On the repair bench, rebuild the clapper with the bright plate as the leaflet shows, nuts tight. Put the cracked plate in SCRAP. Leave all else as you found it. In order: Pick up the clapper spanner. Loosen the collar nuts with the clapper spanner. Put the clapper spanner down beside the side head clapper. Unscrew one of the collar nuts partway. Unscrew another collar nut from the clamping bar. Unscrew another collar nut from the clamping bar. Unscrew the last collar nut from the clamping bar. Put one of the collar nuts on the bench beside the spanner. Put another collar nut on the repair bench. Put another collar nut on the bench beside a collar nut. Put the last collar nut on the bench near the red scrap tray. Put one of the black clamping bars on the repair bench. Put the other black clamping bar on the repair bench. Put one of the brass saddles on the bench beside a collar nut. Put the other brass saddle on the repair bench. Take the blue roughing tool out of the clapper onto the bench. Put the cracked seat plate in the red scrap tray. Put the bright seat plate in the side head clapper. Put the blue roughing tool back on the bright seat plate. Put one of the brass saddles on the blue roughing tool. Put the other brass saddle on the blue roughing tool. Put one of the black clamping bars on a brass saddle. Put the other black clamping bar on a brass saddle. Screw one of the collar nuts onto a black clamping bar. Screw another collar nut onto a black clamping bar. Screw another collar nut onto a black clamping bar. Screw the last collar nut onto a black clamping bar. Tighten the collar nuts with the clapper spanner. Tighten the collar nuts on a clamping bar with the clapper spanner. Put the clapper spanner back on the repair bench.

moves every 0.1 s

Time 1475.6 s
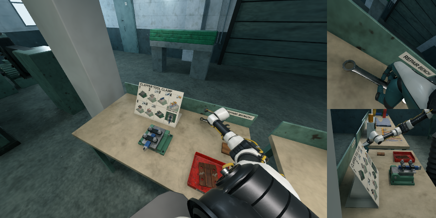C540 R606669398500600500556500583006t517531607i518561607m506544564r490542557l478542551e584605298

R498497499
hold
hold
R499497498
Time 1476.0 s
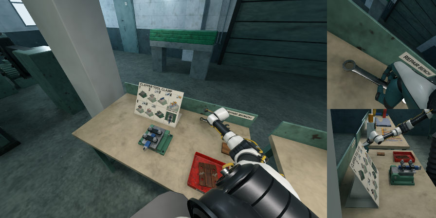C540 R606669398500600500556500583006t517531607i518561607m506544564r490542557l478542551e584605298

hold
R500499498
R499502498i501497499
R499508498500500501500
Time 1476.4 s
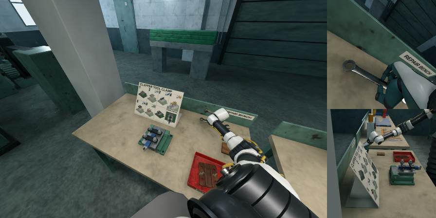C540 R606670398500600500556500583006t517531607i518561607m506544564r490542557l478542551e583605298

R499513499
R500516499
R499514498
R499510498
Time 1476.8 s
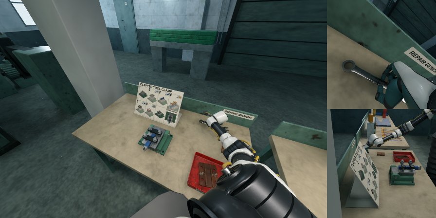C540 R606677398499600500556500583006t518532607i519561608m506544564r490542557l478542551e579608300

R499507498
R499505498
R499503498
R499502498500501500500
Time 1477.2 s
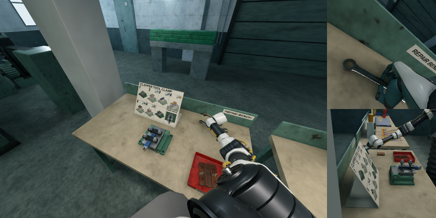C540 R606680398499600500556500583006t517532606i518562608m506544564r490542557l478542551e576609301

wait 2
Rt501501499i500496498
Rt500501500i500499500
Rt500499500i500501500
Rt500496500i500503500
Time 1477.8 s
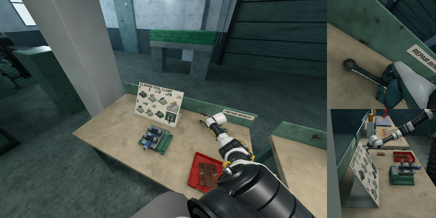C540 R607680399499600500557500582006t517532605i518563609m506544564r490542557l478542551e576609302

Rt500494500i500505500
Rt499491501i499510499m500499505r500499502l501498502
Ri498510499m500500506r500498507l500499503
Ri498508499m500500506l500498506
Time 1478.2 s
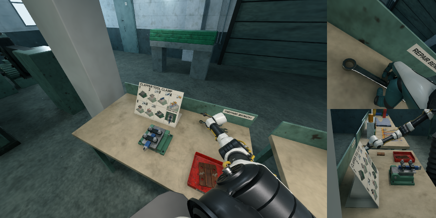C540 R606680398499600500557500582020t516523606i517572608m506544568r490541559l479540553e575609301

Ri499502500m500500505r500500503
R499495498i500498500m500499504r500500502l500500503
R499490498i500497500m500500503r500500502l501500502
R499480499i500497500
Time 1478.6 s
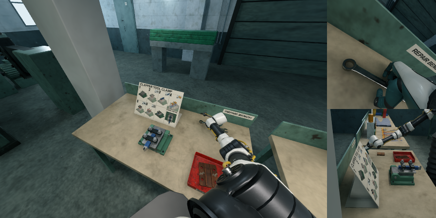C540 R606679398499600500557500582021t516522606i517573607m506543573r490540564l478540558e577608301

R499471499r500500502
R500459499l500500501
R500451498
R500445498
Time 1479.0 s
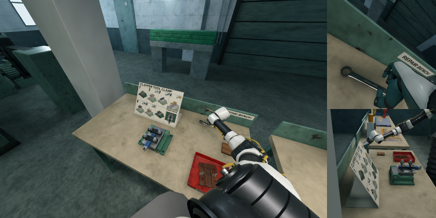C540 R607665398500600500557500582020t516522606i517571607m506544574r490540566l479539559e587603297

R499447498
R498457499
R498469499
R499483499
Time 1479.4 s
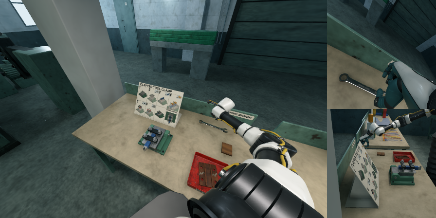C540 R606649398499600500557500582020t516522606i517571607m506544574r490540566l479539560e597590296

hold
hold
hold
hold
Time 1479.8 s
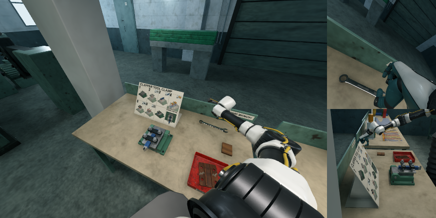C540 R606648398499600500557500582020t516522606i517571607m506544574r490540566l479539560e598588296

hold
hold
hold
hold
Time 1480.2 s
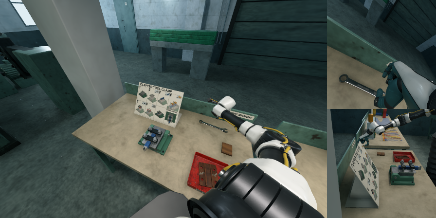C540 R606648398499600500557500582020t516522606i517571607m506544574r490540566l479539560e598588296

hold
hold
hold
hold
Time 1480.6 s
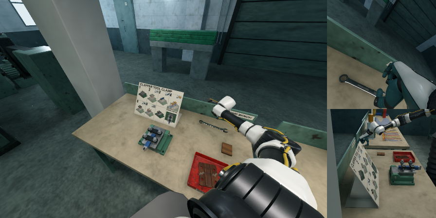C540 R606648398499600500557500582020t516522606i517571607m506544574r490540566l479539560e598588296

done
